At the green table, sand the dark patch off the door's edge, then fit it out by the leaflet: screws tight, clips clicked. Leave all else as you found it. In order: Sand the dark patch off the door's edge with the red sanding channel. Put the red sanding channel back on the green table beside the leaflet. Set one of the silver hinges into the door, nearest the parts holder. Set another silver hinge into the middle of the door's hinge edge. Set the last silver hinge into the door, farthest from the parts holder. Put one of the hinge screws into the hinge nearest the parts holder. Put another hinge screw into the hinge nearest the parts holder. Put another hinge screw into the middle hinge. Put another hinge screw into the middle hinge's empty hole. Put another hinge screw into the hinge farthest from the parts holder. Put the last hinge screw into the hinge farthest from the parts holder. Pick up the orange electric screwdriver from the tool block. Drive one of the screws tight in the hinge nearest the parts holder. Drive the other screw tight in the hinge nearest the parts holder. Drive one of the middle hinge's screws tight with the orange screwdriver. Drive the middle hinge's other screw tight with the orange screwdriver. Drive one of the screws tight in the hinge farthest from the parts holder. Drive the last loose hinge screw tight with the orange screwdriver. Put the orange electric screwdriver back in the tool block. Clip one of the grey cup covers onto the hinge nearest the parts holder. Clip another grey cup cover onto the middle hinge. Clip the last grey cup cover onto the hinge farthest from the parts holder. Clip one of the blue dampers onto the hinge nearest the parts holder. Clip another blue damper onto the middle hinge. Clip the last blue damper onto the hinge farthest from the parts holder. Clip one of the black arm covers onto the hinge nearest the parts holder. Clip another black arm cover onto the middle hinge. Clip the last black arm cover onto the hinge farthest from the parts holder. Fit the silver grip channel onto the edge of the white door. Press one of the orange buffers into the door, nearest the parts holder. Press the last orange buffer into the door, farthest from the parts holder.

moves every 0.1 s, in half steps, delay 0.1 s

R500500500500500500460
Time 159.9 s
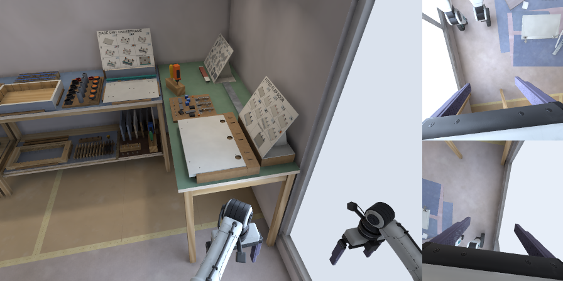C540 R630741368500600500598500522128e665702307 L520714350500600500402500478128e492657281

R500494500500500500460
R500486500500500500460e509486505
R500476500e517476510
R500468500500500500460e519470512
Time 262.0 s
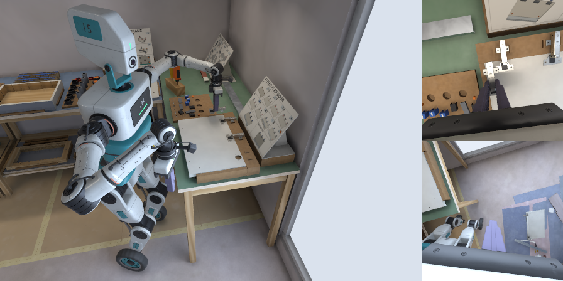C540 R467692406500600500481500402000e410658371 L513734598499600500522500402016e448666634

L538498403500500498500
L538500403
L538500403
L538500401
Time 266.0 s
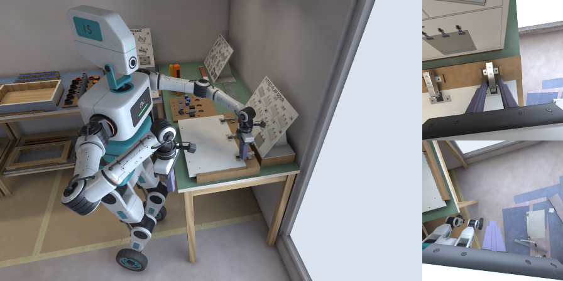C540 R467693406500600500481500402000e410658371 L546748512500600500522500402034e491675563

L498478500
L494458503500500500487
L478454524
L459464551
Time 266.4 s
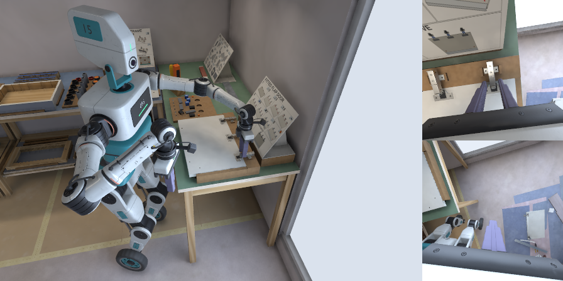C540 R467693406500600500481500402000e410658371 L545742513500600500522500402034e491672568

L445478568
L434492577
L428498582
L428498582
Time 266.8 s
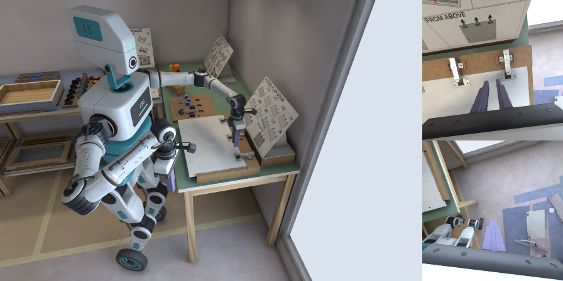C540 R467693406500600500481500402000e410658371 L532738528501600500522500402021e486671592

L430500582
L430500582
L428500582
L428500582
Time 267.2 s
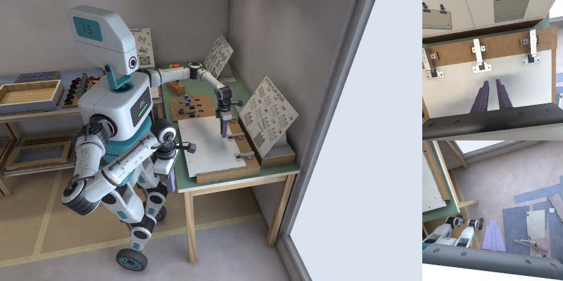C540 R467693406500600500481500402000e410658371 L517737547501600500522500402021e474671613

L430500582
L432500584
L432500584
L432500584
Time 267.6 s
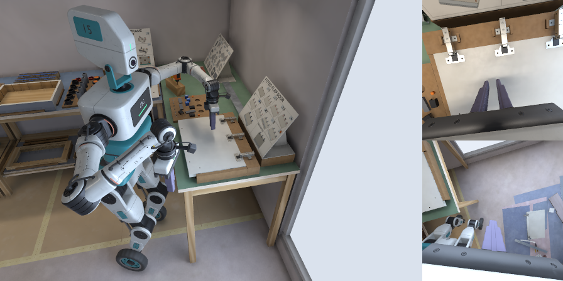C540 R467693406500600500481500402000e410658371 L502737565501600500522499402021e456669629

L430502582
L428504580
L428504578
L426506576
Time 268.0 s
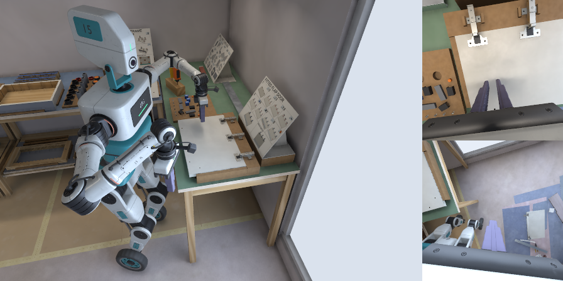C540 R467693406500600500481500402000e410658371 L486738583501600500522500402021e432664640

L423510573
L421512571
L421514569e381472493
L419514567e383474480
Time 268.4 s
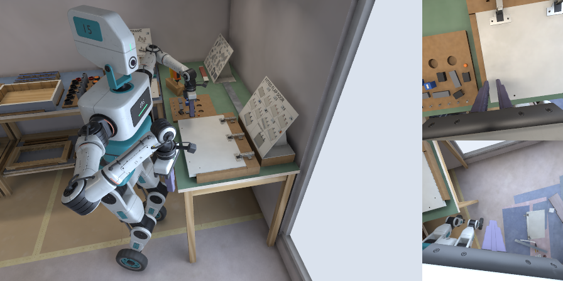C540 R467692406500600500481500402000e410658371 L469740600501600500522500402021e404657641

L418516565e386472470
L418516565e393472461
L428518558e411474461
L441524549e436482467
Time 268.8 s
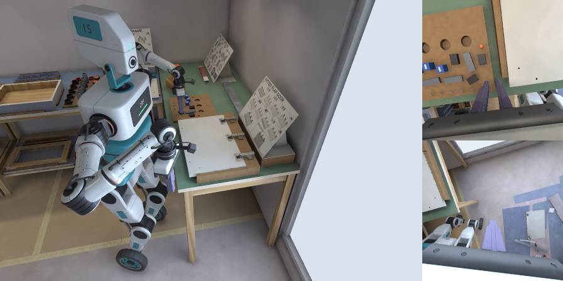C540 R467692406500600500481500402000e410658371 L451744614501600500522500402021e381651634

L463530532e472494483
L483528514e496500496
L496518504
hold
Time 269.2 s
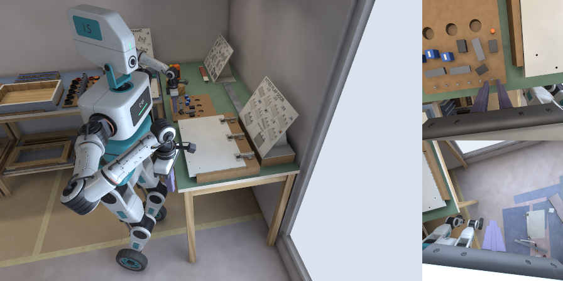C540 R467693406500600500481500402000e410658371 L444750620500600500522500402021e377651631

hold
hold
L498512500
L498524500
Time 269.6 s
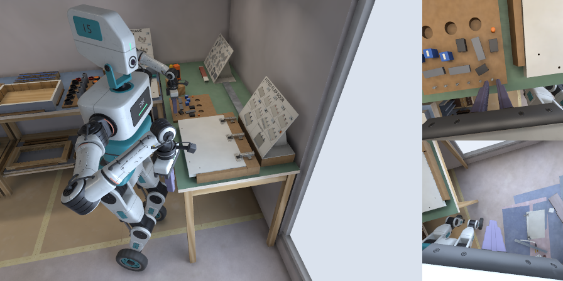C540 R467693406500600500481500402000e410658371 L444751620500600500522500402021e377651632

L498528500
L500528500
L500524500
L500518500
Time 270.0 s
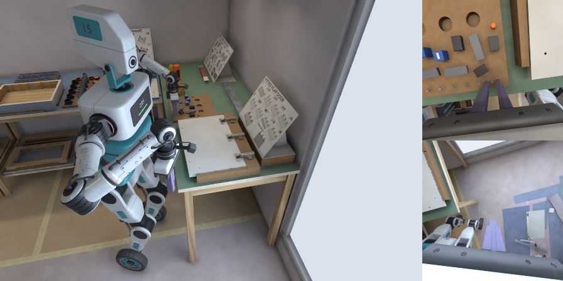C540 R467693406500600500481500402000e410658371 L444757620500600500522500402021e380652633

hold
L500502500
hold
L500500500500500500479
hold
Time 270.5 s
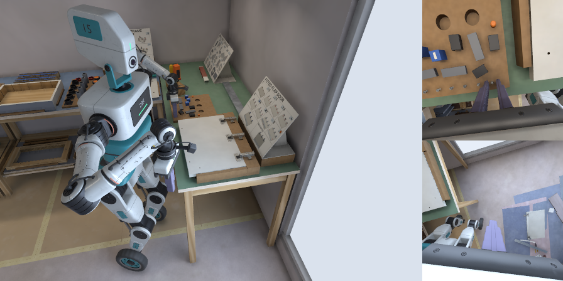C540 R467693406500600500481500402000e410658371 L444758620500600500522500402021e381652634

hold
hold
hold
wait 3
L500480500e487500493
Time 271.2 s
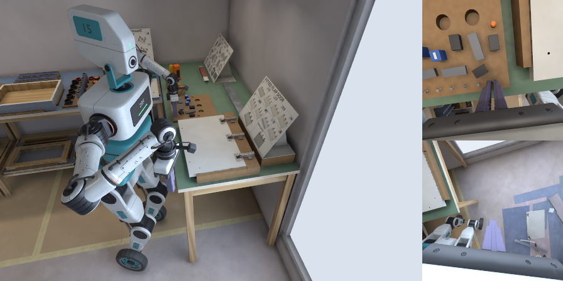C540 R467693406500600500481500402000e410658371 L444758620500600500522500402008e381652634

L502460500e483494490
L513444495e489494493
L531440491e506500503
L559454484e545512523
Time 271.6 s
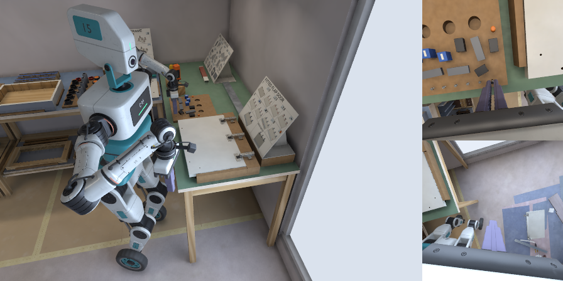C540 R467693406500600500481500402000e410658371 L446749619500600500522500402008e379651633

L582474477e580522538
L594486476e599528540
L594486474
L594486474
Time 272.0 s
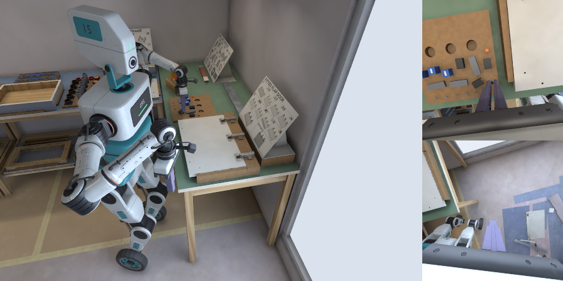C540 R467692406500600500481500402000e410658371 L464742614500600500522500402008e399656640

L594490474
L594492474
L594494474
L594496474
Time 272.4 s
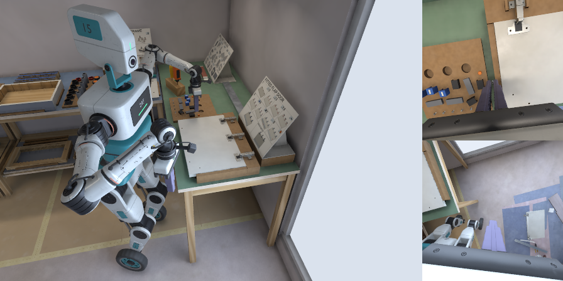C540 R467693406500600500481500402000e410658371 L485740608499600500522500402008e422661642

L594498476
L594498476
L592500474
L580506477
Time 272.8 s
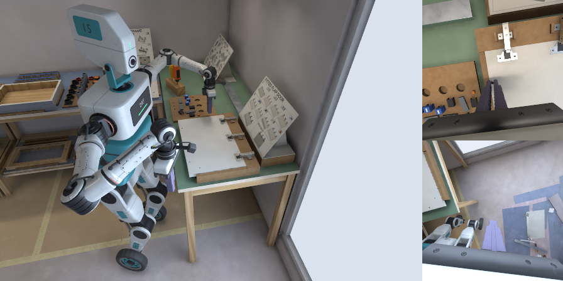C540 R467693406500600500481500402000e410658371 L506740602499600500522500402008e443666637

L565516483
L537524492
L516526496
L504516500
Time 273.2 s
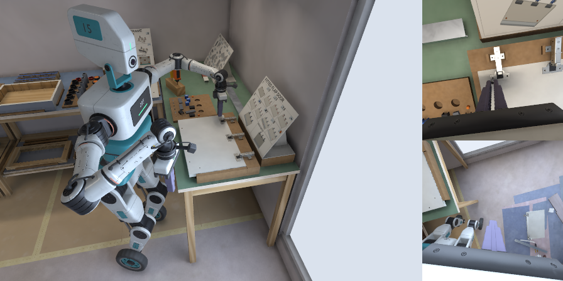C540 R467693406500600500481500402000e410658371 L518744599499600500522500402008e451669633

hold
hold
hold
L500506500
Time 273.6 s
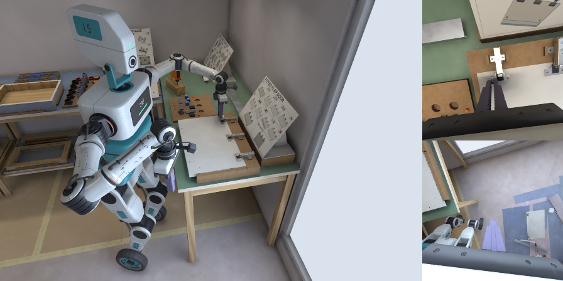C540 R467693406500600500481500402000e410658371 L518745599500600500522500402008e451669633

L500514498
L500516498
L500514500e502496500
L498508500
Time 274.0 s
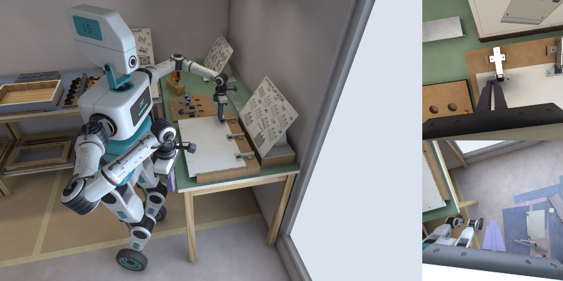C540 R467693406500600500481500402000e410658371 L518748599500600500522500402008e451669632

hold
hold
L500500500
L500496500
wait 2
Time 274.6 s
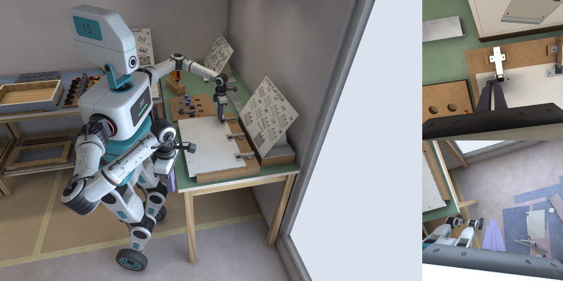C540 R467693406500600500481500402000e410658371 L518748599500600500522500402008e451669632

hold
L500498500
L500502500500500500510
L500504500500500500509
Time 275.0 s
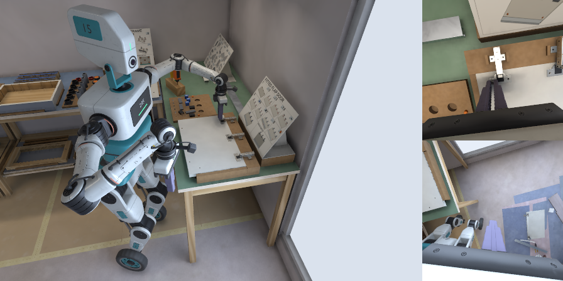C540 R467692406500600500481500402000e410658371 L518748599500600500522500402008e451669632

hold
hold
hold
hold
